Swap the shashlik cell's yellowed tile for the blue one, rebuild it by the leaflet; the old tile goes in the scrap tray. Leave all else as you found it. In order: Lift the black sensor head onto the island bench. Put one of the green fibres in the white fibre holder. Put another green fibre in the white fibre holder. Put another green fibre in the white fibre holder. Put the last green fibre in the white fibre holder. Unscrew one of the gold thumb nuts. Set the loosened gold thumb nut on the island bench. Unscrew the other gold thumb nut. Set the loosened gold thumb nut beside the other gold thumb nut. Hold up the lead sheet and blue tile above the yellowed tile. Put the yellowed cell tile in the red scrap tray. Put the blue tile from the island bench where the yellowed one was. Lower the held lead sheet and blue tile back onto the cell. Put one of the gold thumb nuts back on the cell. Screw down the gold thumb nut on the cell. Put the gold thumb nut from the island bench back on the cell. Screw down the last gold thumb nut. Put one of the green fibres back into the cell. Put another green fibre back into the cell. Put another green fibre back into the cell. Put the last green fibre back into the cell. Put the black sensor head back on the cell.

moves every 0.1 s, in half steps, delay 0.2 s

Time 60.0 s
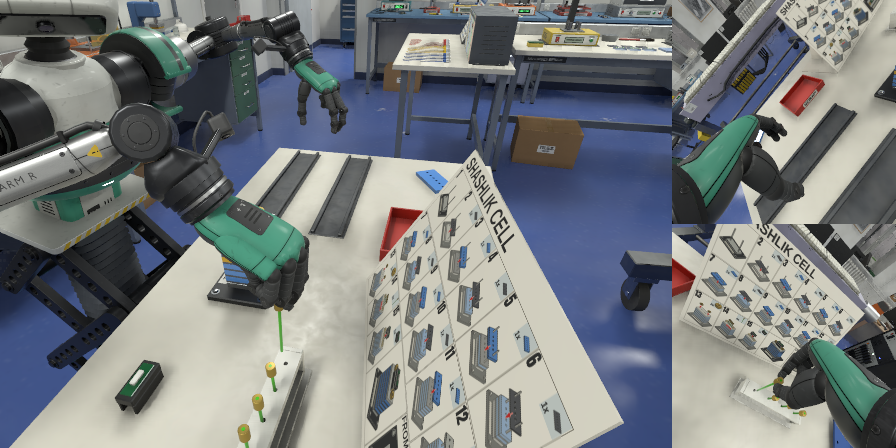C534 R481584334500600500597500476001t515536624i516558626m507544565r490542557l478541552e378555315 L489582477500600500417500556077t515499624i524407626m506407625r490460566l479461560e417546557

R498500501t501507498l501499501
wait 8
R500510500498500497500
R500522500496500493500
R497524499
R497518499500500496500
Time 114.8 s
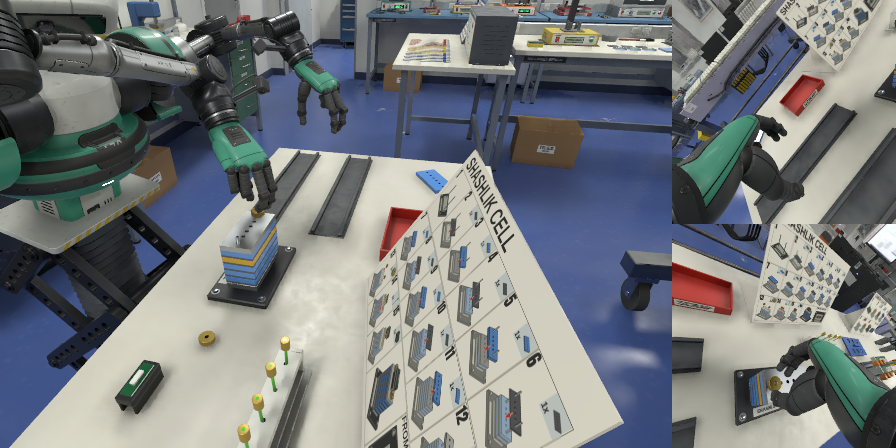C534 R463591408501600502548501412028t515525625i524569625m506569625r490540566l479539559e414519359 L489582477500600500417500556077t515499624i524407626m506407625r490460566l479461560e416546557

R498500501498608501500e527522551
R500498500500584500500e529542524
R500500500501542502500
hold
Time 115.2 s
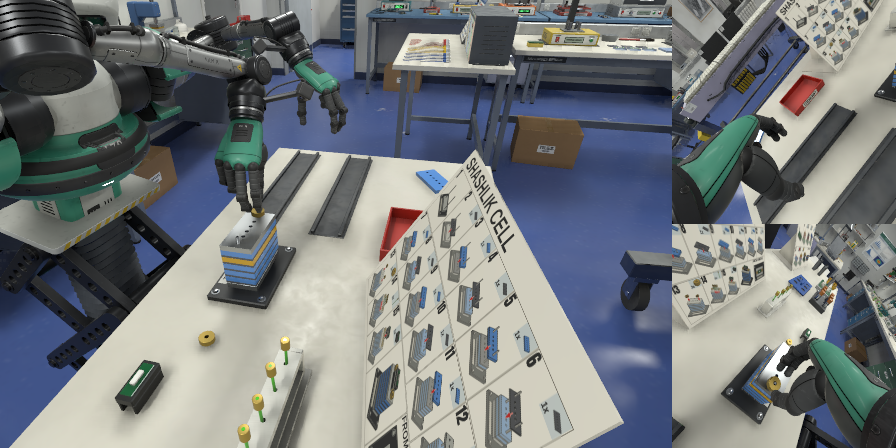C534 R463591408501600501474501403028t515525625i524569625m506569625r490540566l479539559e420524369 L489582477500600500417500556077t515499624i524407626m506407625r490460566l479461560e416546557

hold
R498500501500500500500
hold
hold
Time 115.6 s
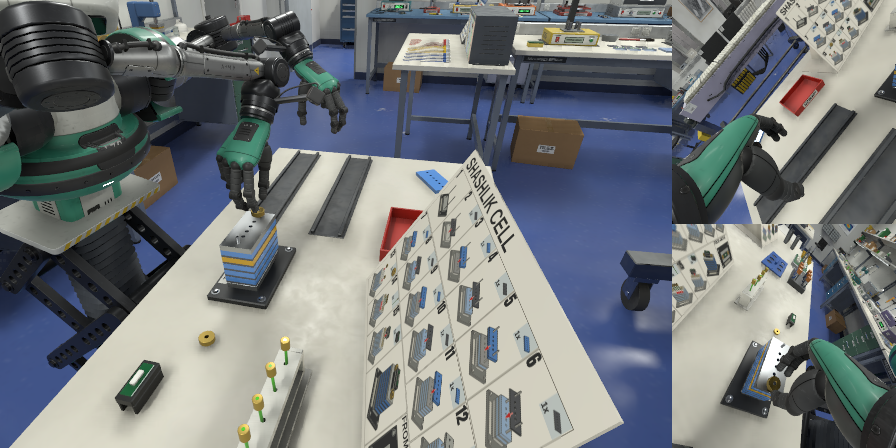C534 R463591408500600501464501407028t515525625i524569625m506569625r490540566l479539559e420525369 L489582477500600500417500556077t515499624i524407626m506407625r490460566l479461560e416546557

hold
hold
R500506500500506500500e506514499
R500516500500514500500e509520499
R500522500500516500500e501496513
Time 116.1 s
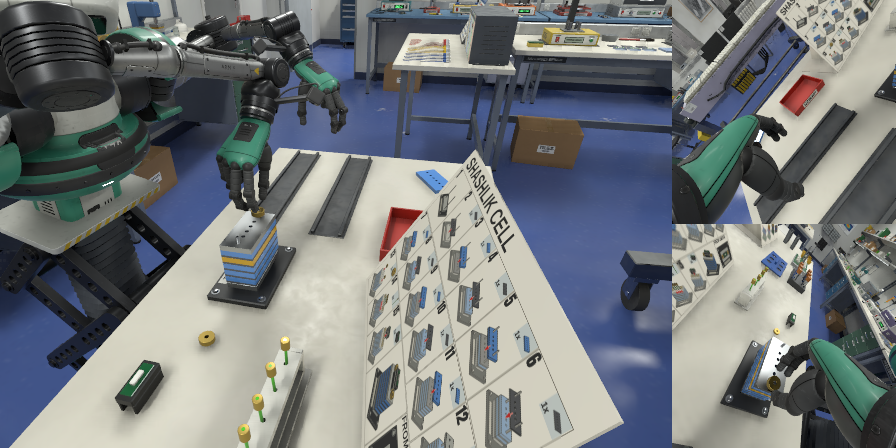C534 R463592408500600501464501407028t515525625i524569625m506569625r490540566l479539559e421526369 L489582477500600500417500556077t515499624i524407626m506407625r490460566l479461560e416546557

R499520498500516500500e495474526
R501512497500512500500e493474523
R502506499500508500500e495484515
R499504498500504500500
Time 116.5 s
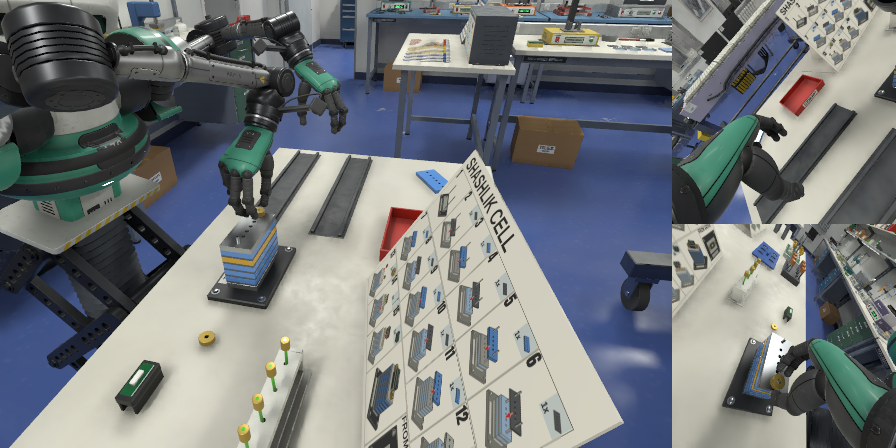C534 R463596408500600501453501412028t515525625i524569625m506569625r490540566l479539559e420524372 L489582477500600500417500556077t515499624i524407626m506407625r490460566l479461560e416546557

hold
hold
hold
R501498502500498500500t500504500i500498500m500497500
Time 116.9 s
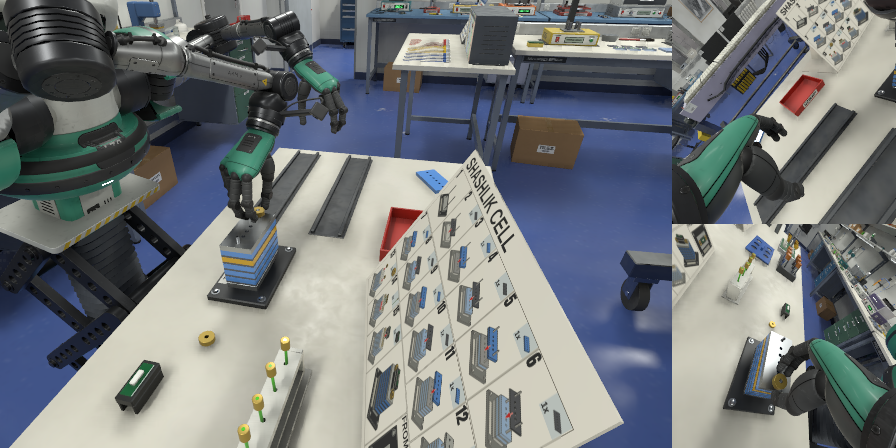C534 R463597408500600501451501413028t515525625i524569625m506569625r490540566l479539559e420523373 L489582477500600500417500556077t515499624i524407626m506407625r490460566l479461560e416546557

R501500502500496500500t500507500i500496500m500495500e503510493
R500500500500494500500i500496500m501495500e504512491
R500500500500494500500t500506500i500496500m501495500e503512489
R500498500500494500500t500501499i500496500m500500499e504512491
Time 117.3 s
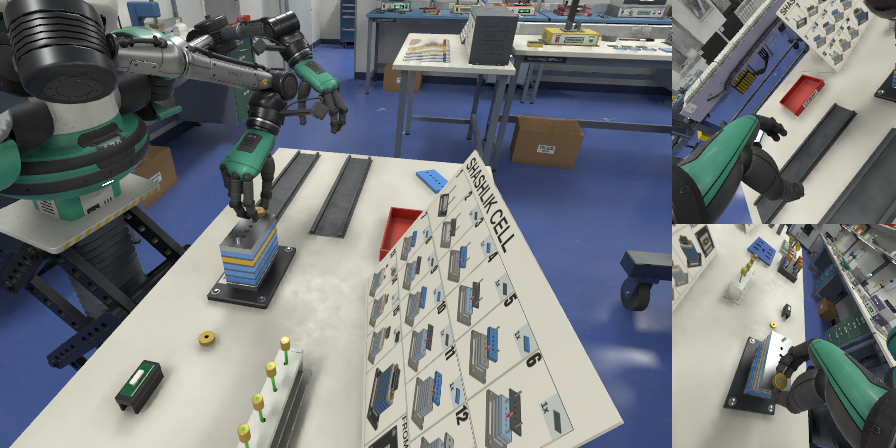C534 R463597408500600501454501411020t515530625i524565625m506565626r490540566l479539559e421525372 L489582477500600500417500556077t515499624i524407626m506407625r490460566l479461560e416546557

R498500501500492500500i500496500m500500499e503512489
R498500501500482500500t500504499i499500500m500497499e503514486
R500498500500466500500t501516496i499495498m500492498r500500499l500500499
R500498500500436500500t502525492i498491497m499488496r500500497l500500497e485476483
